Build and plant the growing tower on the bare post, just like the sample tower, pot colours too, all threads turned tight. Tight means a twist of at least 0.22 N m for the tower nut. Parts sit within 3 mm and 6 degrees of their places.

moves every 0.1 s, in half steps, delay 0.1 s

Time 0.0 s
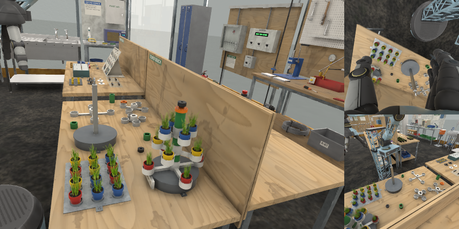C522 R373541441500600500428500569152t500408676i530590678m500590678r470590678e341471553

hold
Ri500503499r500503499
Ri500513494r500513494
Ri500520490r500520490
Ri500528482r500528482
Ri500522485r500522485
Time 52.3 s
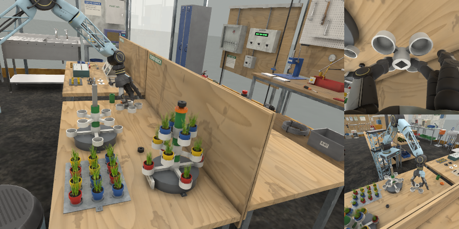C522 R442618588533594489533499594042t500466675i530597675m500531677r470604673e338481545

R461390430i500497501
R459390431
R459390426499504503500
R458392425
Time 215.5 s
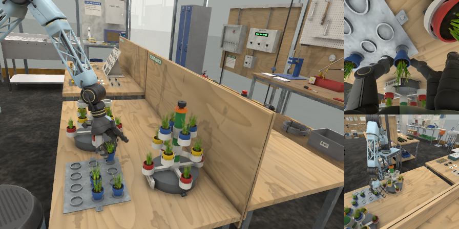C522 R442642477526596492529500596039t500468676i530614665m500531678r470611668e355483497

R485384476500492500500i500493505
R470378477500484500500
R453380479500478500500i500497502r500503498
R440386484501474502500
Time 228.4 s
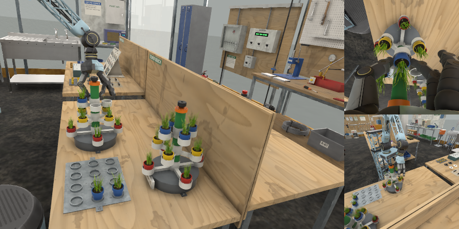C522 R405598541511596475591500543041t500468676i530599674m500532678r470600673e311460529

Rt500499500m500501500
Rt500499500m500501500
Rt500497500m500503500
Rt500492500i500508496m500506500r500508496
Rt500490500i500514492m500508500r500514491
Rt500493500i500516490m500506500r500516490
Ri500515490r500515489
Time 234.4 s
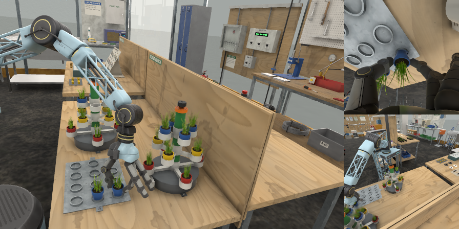C522 R464650426492596474596500471040t500467676i530623658m500531678r470620661e382523490

R487436523i500492506m500492499r500496503
R474424541500502500500i500492506r500497502
R463414562500508500500i500492505r500497502
R454410580500514500500i500492505r500497502
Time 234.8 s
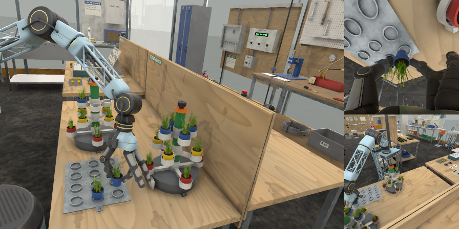C522 R460636432492596474596500470039t500468676i530613666m500531678r470612667e375509497

R454414594501520502500i500492505m500491498r500496503
R458420601501524502500i500492505
R464424604501528502500
R468426607499532503500r500501499
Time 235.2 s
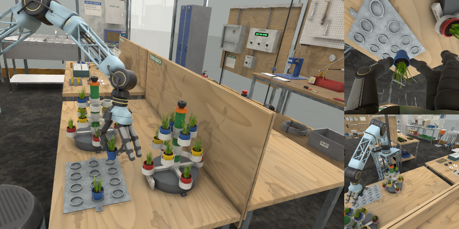C522 R452621449490596475591499459039t500468676i530604672m500531678r470610669e367497507

R469430609500536504500
R471434610502538504500
R472436611501536502500
R472436614501536502500
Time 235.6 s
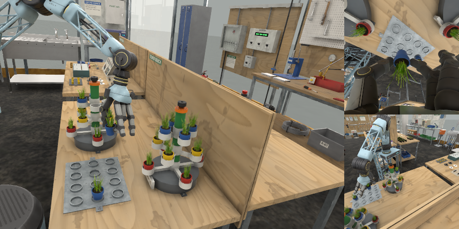C522 R445606472484596479578500438039t500468676i530601674m500531678r470607671e358489519

R471440617501536502500
R471444617501536502500
R469450618499532503500
R467458623501530502500
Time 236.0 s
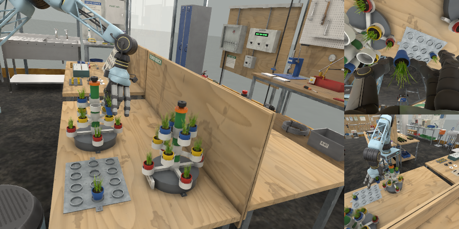C522 R438591499479596484557499418039t500468676i530601674m500531678r470606671e346482532

R463470623501524502500
R459484616501518502500
R459502598501512502500
R466516574
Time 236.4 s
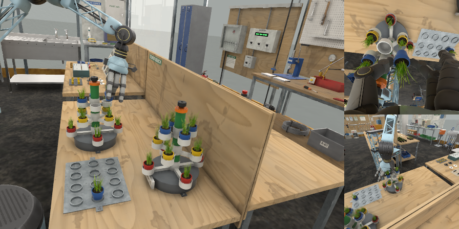C522 R431586521476596487544499410039t500468676i530601674m500530678r470606671e340479538

R477522542
R487522518
R496514505
R500506500
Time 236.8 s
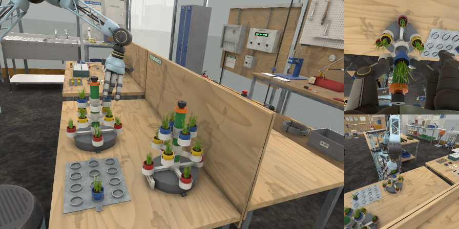C522 R426590532475596488542499409039t500468676i530601674m500530678r470606671e336478542

hold
R500500500
hold
hold
R500506500
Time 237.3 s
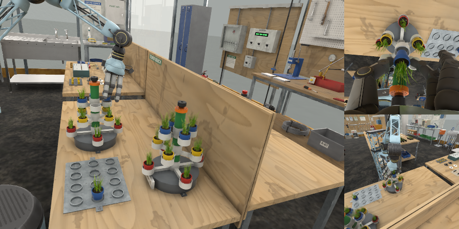C522 R426591532475596488542500409039t500468676i530601674m500530678r470606671e337478543

R500512500
R498522501
R498528501499500498500
R500526500
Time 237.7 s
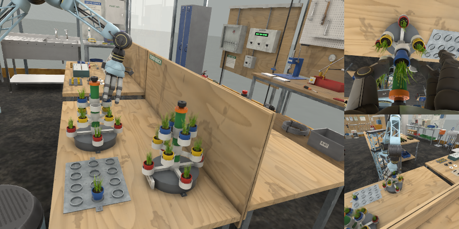C522 R426594532475596488542500409039t500468676i530601674m500530678r470606671e337479543

R500520500t500504499m500494498r500504498
R499512498t500501500m500498500r500501499
Rt500499500m500501500r500499500
R500500500r500498501
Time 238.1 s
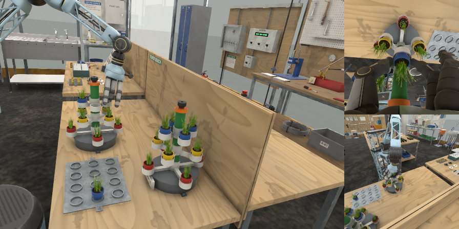C522 R426598532476596488542499409042t500467676i530601674m500532679r470606671e338480544

Rt500499500m500501500r500500501
Rt500499500m500501500
Rt500496500m500503500
Rt500493500i500508495m500506500r500505497
Rt500491500i500516490m500508500r500508495
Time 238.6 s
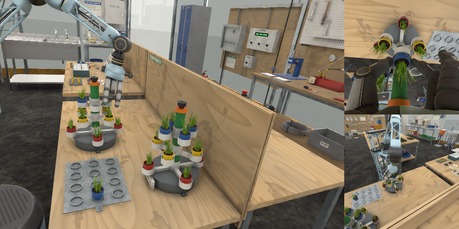C522 R426598532476596488542499409044t500466676i530601674m500533679r470606671e338480544

Ri500516489r500514489
Ri500515489r500512491
Ri500510492
R500496500i500507494r500509492
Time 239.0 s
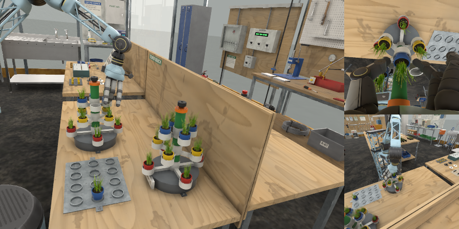C522 R426598532476596488542499409060t500458676i530619662m500541679r470617664e338480544

R505480502i500504497r500505496
R516466505i500502498r500505496
R536466508r500505496
R556478507
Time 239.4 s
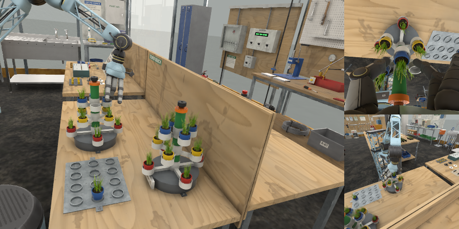C522 R428593533476596488542499409060t500457676i530624657m500541679r470622660e339481544

R568490492i500504496
R569502468i500505496
R564512437
R554524413502498499500
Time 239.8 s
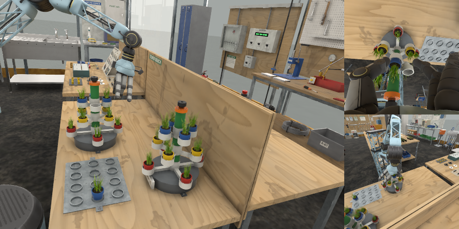C522 R442592529476596488542499409060t500457676i530623659m500541679r470624657e351490541

R541530393i500501499
R533536381500498500500
R527538378500498500500
R519540377
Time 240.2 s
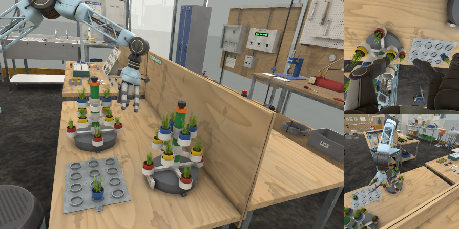C522 R450597509476596488543500410060t500457676i530625657m500541679r470624657e358494534

R514538375499498498500
R511540375
R509542375499498498500
R508542376500498500500
